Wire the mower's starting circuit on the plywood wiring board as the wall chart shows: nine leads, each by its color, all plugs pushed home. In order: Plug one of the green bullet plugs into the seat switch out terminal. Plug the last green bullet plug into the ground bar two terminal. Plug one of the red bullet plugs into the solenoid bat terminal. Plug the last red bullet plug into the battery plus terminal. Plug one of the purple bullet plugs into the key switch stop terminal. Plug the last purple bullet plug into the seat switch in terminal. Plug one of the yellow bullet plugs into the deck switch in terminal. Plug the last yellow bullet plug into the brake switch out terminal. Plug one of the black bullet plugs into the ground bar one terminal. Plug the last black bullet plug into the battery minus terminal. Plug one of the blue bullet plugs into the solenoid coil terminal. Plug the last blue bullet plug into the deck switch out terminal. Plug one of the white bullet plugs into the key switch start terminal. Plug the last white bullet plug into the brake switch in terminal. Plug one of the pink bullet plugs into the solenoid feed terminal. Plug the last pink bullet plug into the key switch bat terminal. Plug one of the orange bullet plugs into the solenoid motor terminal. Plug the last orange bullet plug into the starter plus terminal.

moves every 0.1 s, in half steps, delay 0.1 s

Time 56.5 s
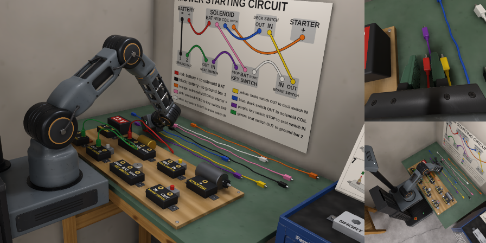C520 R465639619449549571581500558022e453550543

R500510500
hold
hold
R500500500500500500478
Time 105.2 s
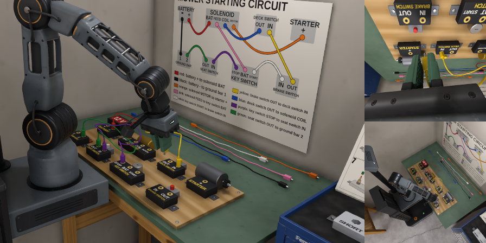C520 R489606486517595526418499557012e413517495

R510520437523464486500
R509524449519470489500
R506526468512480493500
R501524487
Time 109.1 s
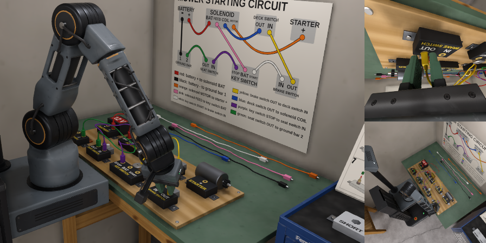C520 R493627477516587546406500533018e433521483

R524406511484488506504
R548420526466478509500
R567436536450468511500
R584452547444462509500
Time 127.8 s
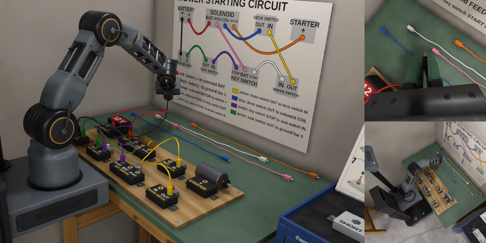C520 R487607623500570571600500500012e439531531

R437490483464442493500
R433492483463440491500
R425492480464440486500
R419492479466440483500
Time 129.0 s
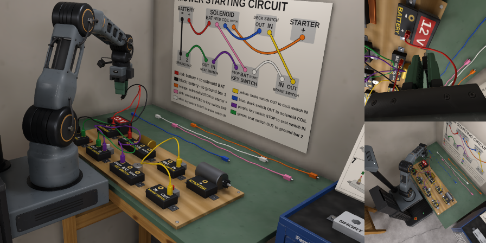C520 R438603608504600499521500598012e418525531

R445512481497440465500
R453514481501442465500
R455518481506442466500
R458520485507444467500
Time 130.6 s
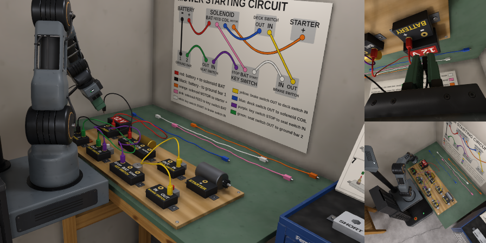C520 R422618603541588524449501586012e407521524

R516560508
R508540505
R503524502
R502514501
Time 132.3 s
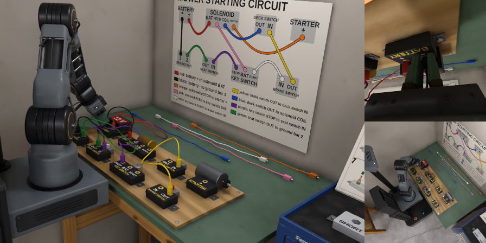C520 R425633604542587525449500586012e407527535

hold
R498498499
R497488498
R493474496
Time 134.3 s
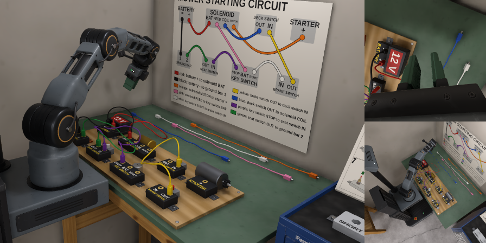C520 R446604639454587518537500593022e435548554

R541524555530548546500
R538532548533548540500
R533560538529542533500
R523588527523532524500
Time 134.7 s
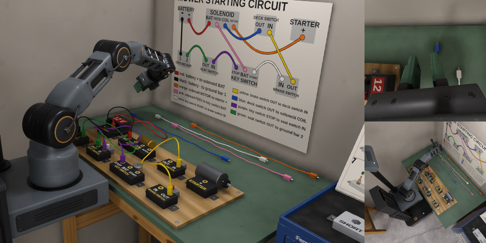C520 R456610652441559555568499573022e445557555

R514598516515520514500
R504588505
R498566499
R499542497
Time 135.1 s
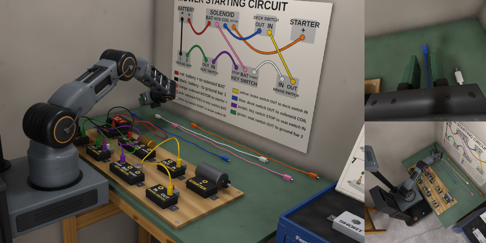C520 R458628655443548567576500565022e448566558

R498518499
hold
hold
hold
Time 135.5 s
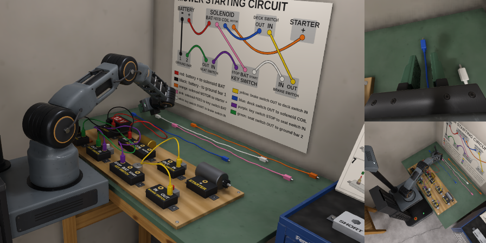C520 R458632655443548567576500565022e448567559

R495504504
R487508513
R475514524
R466518535
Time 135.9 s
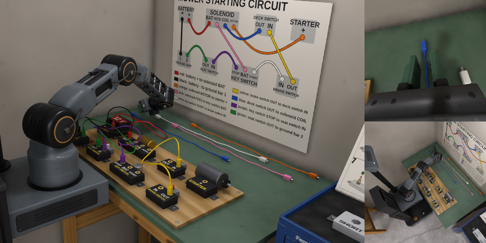C520 R455634658443548567576500565022e447569560

R461524539
R459524538498498499500
R470522528
R482522517500500500500
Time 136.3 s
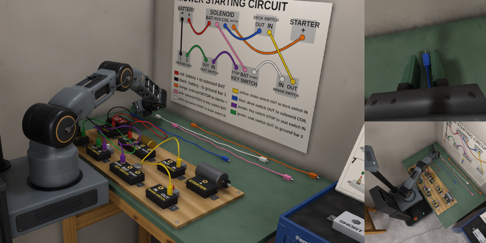C520 R448638665443549566575500566022e444575564

R492520509
R495518504
R500512500
hold
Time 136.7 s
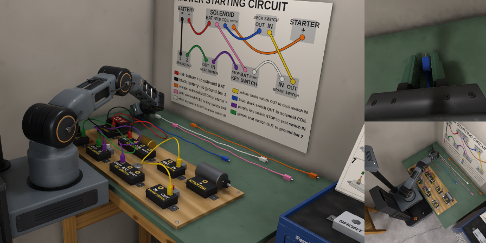C520 R446642667443549566576500565022e443579566

hold
R501506498500500500478
hold
hold
hold
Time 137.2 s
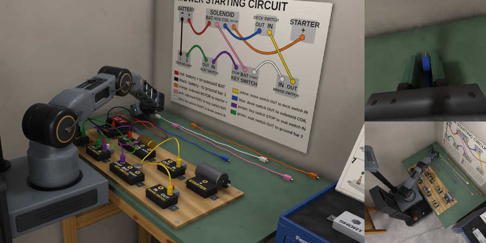C520 R446642666442548566575501566014e443579566

hold
hold
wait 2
R503494502
R503480502
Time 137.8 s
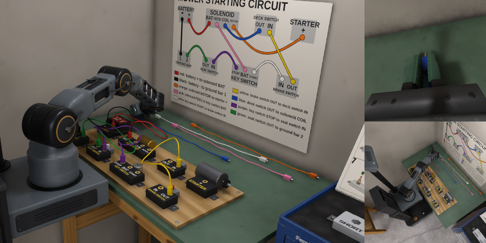C520 R446642666442548566576500566012e443579566

R502452501
R498428499
R500400500498500499500
R502386494497498498500
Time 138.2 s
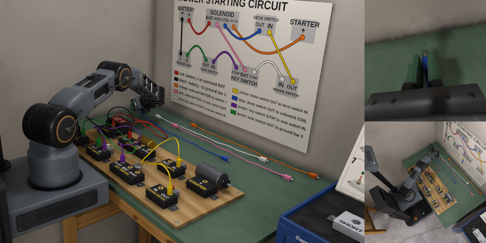C520 R447633666443549566576500565012e442573564

R502388468487488487500
R504406438474480474500
R509434413464472463500
R510464395460468458500
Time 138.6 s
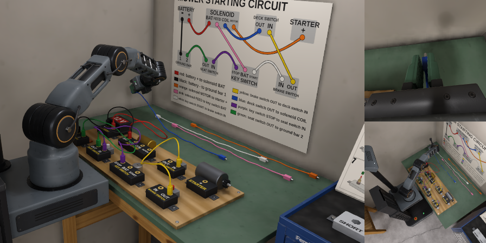C520 R447609658445564554569499572012e439554556

R513482380463468455500
R514486371467470455500
R514488364472472458500
R517490363474474462500
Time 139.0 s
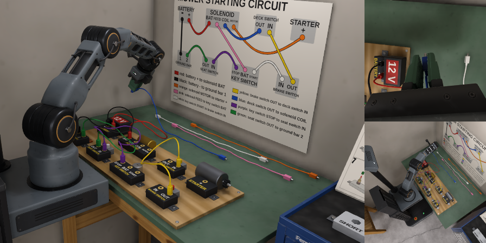C520 R449605636458587528554499584012e435542548

R518490362479474463500
R518490362480474461500
R518492362483476460500
R519496360482474458500
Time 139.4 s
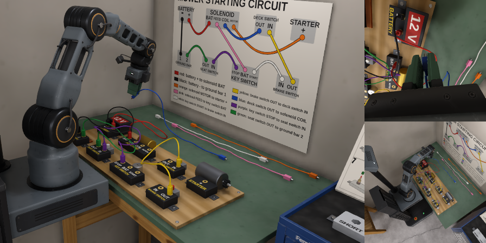C520 R453603607481598509538499593012e427527531

R519506363484472451500
R518516372485470445500
R516524387488468445500
R514526404492470450500
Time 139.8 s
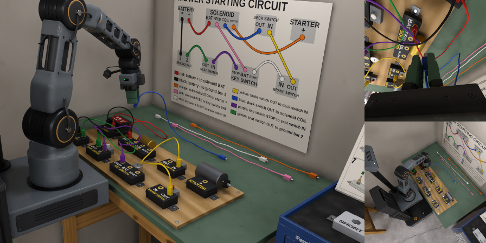C520 R457604579515599498519499598012e417518511

R512530427495476459500
R507530445497482467500
R504528467499488480500
R501524484
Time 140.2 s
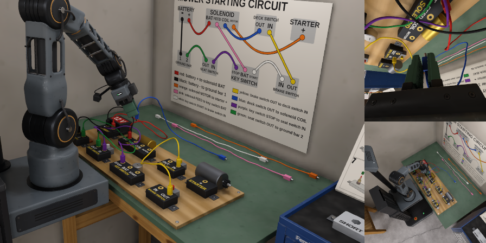C520 R460610561547588500500500600012e410517498

R500516496
hold
hold
hold
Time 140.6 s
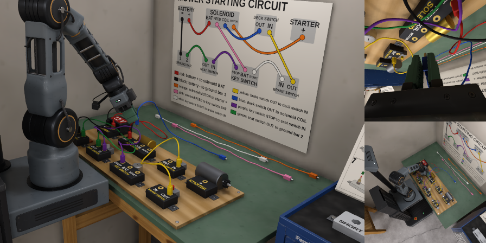C520 R460613560548588500499500600012e411517499

hold
hold
hold
hold
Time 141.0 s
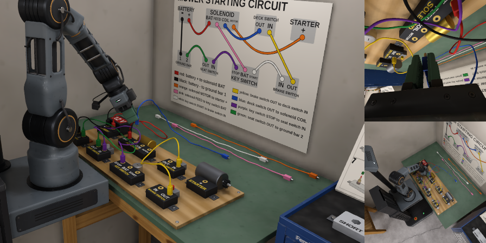C520 R460613560548588500499500600012e411517499

hold
hold
hold
hold
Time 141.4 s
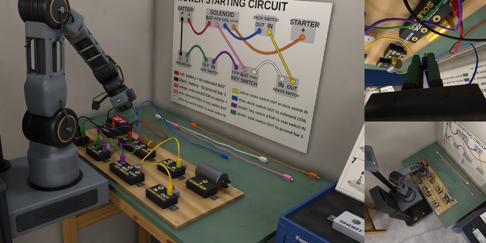C520 R460613560548588500499500600012e411517499

R506516499
R512534500
R521558501
R526572500
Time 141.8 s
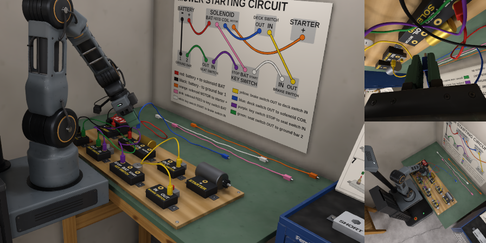C520 R462618560548588500499500600012e412517502

R520564499
R510544499
R503524499
R502516501
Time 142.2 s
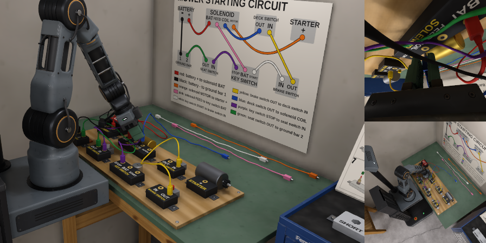C520 R465630560548587500499500600012e418519513

R500512500
R500512500
R499514497
R498516499
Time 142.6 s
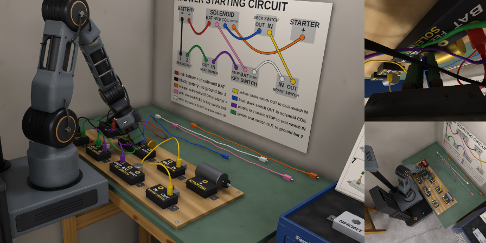C520 R465632560549587501499500600012e419520516

R498520499
R498520499
R499518497
hold
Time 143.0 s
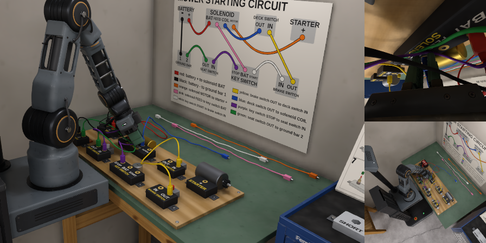C520 R465634560550587501499500600012e420520518

hold
R499508497
R499506497498500503510
R499506497498500503506
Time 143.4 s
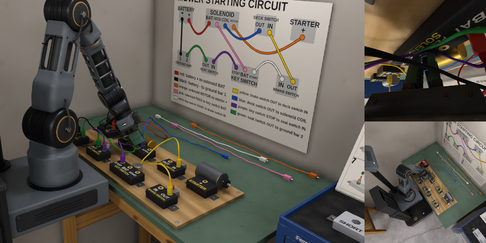C520 R465634560550587501498500600012e420520518

hold
hold
R501502503
R498492503
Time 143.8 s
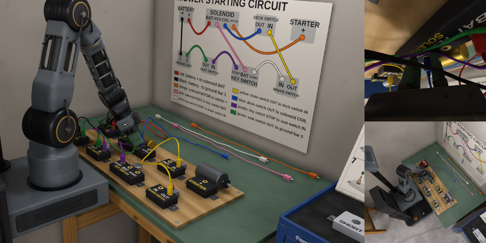C520 R465634560549587500499501600021e420520518

R493480503
R487456501
R486434500
R494418501501494503500
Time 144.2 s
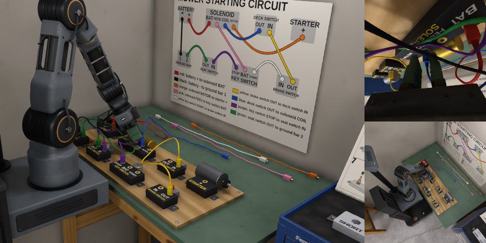C520 R463627560549587500498501600018e417519513

R504414505500486507532
R513430509497476515500
R517454511496468521500
R520468513494462525500
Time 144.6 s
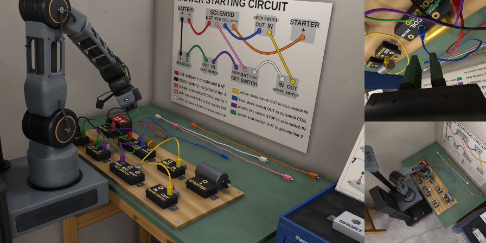C520 R464612561541591505486501599020e411517499

R523472512492458523500
R528472516488452526500
R531474518486446529500
R537478524482442529500
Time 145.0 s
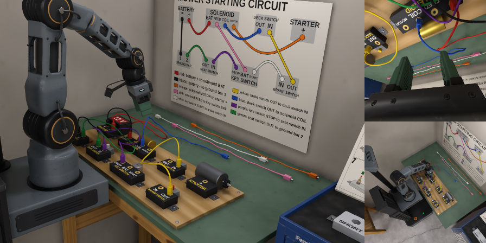C520 R470605565517598509450501587050e414517502

R542482527478442526500
R549488531474440526500
R557496534472440525500
R560502536468442520500
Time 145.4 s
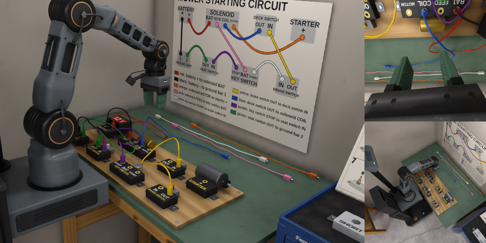C520 R480601571496600494418500557050e428522517

R561506539466442516500
R559506541466442512500
R559504541466440509500
R556502538465440503500
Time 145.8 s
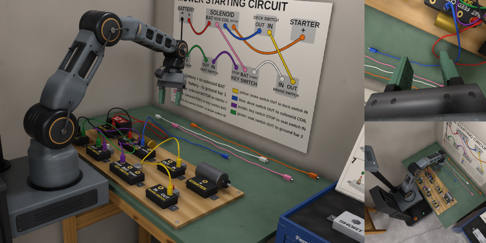C520 R493602580494594467402500517050e442535534

R553500536462442500500
R548496533463442495500
R544494531463440491500
R541492529465440487500
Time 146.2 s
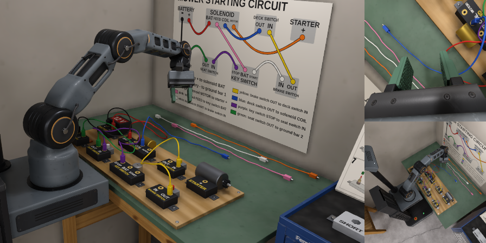C520 R503601587515582445403500475050e447548547

R537490528466440486500
R532494528470446483500
R525498523478456483500
R515510514486470489500
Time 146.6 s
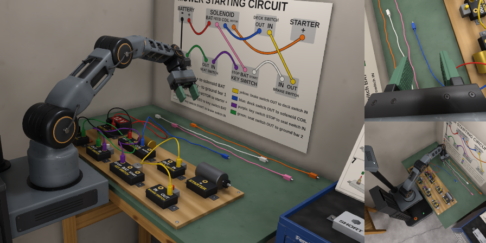C520 R510600592544567440420500440050e444552552

R508518505494486494500
R503514502
hold
hold
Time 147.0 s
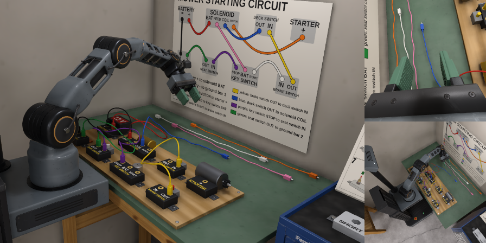C520 R511603593550564441423500436050e444552552

hold
R506502494498498499472
R513504487497500498500
R525508476494500494500
R540514464491500492500
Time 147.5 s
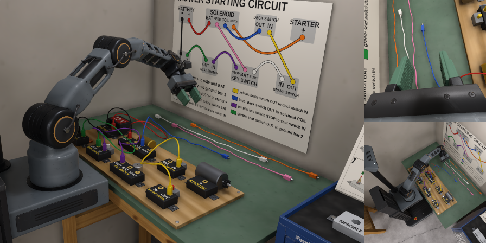C520 R512603592550563441424500435044e444552552

R556518450489502491500
R568524439489502491500
R572532432488500490500
R566546438486500489500
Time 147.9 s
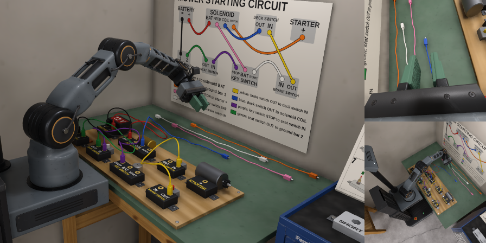C520 R523607582553555436423500436022e449553549

R541568462
R516588486
R501584498
R500568500
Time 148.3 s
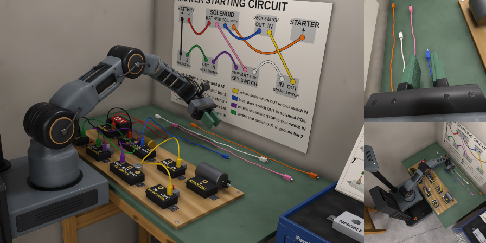C520 R533621573556548433423500436022e455560549

R500548500
R499530502
R499514502
hold
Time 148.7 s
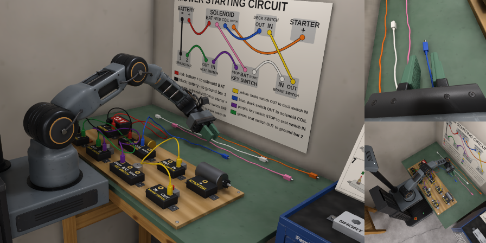C520 R533632573556548433423500436022e457566551

hold
hold
R504502493
R511506486
R521514475
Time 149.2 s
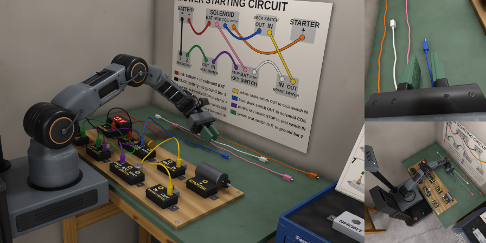C520 R533632573556548433423500436022e458566551

R529520466500502500500
R536522459
R536524459
R527524470
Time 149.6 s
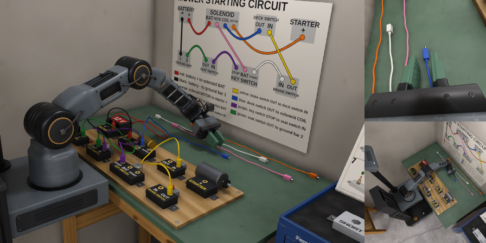C520 R539636566555548432422500437022e461568549

R516524482
R505520492
R502516497
R501510498
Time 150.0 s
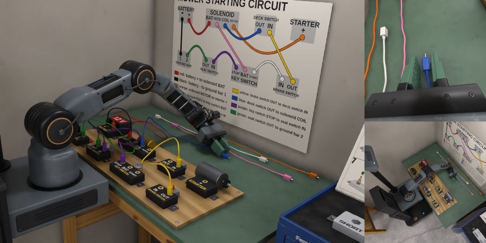C520 R543641562555548432423500437022e464571547

hold
hold
R500502500499502502478
hold
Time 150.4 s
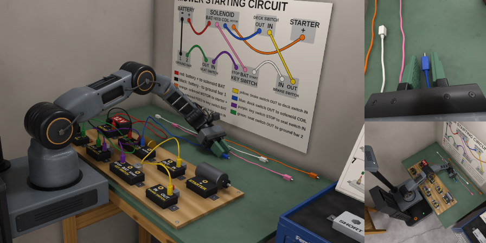C520 R543642562555548432422500437022e464572547

R500502500500500500500
hold
hold
hold
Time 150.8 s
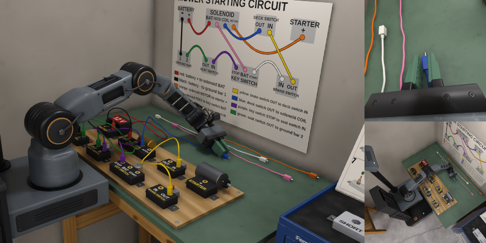C520 R543642562555548432422500437012e464572547

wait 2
R501490498
R501474498
R500448500
R499422502
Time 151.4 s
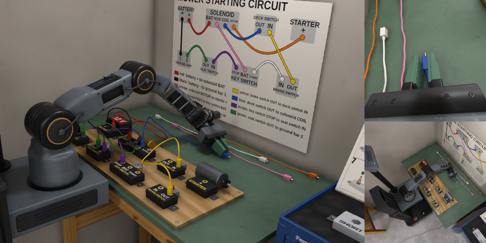C520 R543638562555548432422500437012e463568546

R498396499
R497378498503504502500
R482390484516516512500
R466412471531530522500
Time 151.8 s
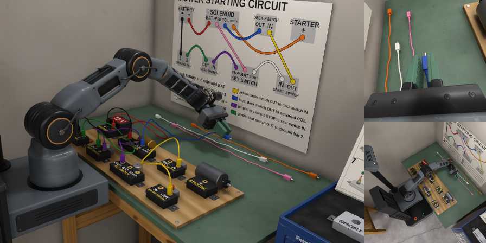C520 R542616561553551432421500439012e459554542

R456446462543540525500
R448468459550544525500
R437484454553542525500
R426486448555544521500
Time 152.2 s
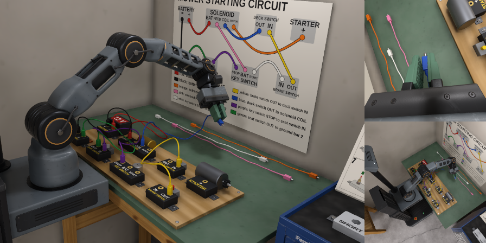C520 R534606554528575439409501459012e457545534

R417486440557544515500
R411488435557544511500
R406490435558544506500
R409492439556544502500
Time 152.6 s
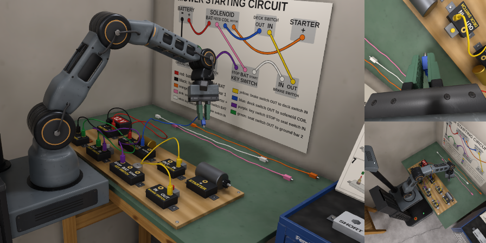C520 R515603541503597475400501493012e441525513

R416500446556544498500
R426510452556544494500
R439520461555542488500
R448526466553540484500
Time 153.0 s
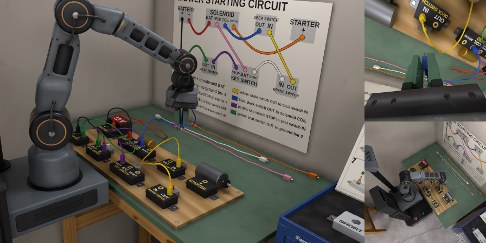C520 R498604530505599516403501525012e421517499

R458528473543534485500
R468530479533528486500
R481530488520518491500
R492526495509508497500
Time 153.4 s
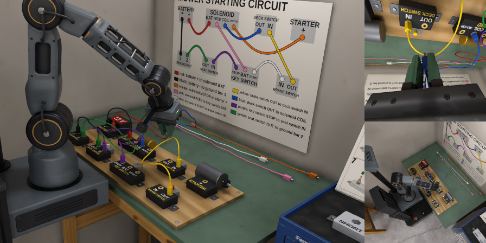C520 R490610525522589541412500547012e411517496

R498514499
hold
hold
hold
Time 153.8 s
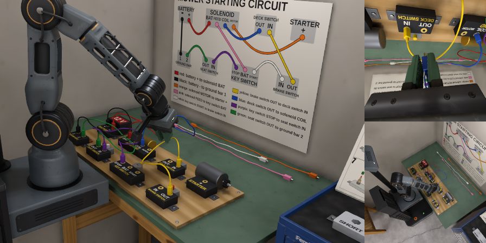C520 R489613525523588542413500549012e412517496

hold
hold
hold
R504516505
